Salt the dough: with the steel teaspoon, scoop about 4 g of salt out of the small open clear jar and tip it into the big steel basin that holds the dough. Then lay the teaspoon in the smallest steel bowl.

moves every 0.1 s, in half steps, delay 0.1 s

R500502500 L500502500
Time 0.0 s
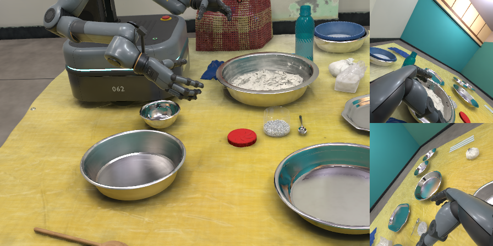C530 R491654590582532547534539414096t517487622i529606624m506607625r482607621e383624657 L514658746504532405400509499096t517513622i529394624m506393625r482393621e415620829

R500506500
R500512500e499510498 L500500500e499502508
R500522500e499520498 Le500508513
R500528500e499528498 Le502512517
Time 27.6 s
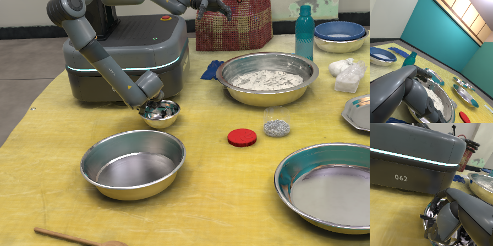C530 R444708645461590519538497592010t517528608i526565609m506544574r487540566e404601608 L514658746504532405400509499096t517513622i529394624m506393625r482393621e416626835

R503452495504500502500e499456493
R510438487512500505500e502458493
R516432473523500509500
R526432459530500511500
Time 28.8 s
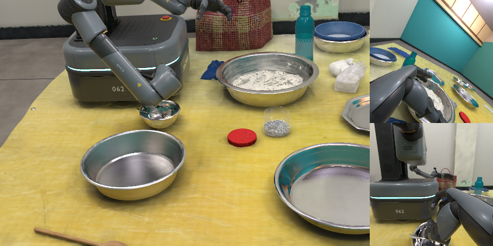C530 R456676627449569552541466585010t517528608i526565609m506544575r487540567e413598604 L514658746504532405400509499096t517513622i529394624m506393625r482393621e416626835

hold
hold
hold
hold
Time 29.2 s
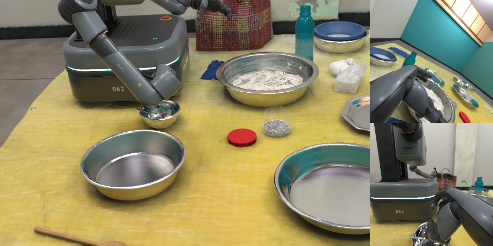C530 R456675627449569552541466585010t517528608i526565609m506544575r487540567e413598604 L514658746504532405400509499096t517513622i529394624m506393625r482393621e416626835

hold
hold
hold
hold
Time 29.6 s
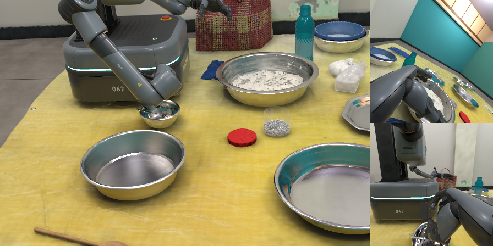C530 R456676627449569552541466585010t517528608i526565609m506544575r487540567e413598604 L514658746504532405400509499096t517513622i529394624m506393625r482393621e416626835

done
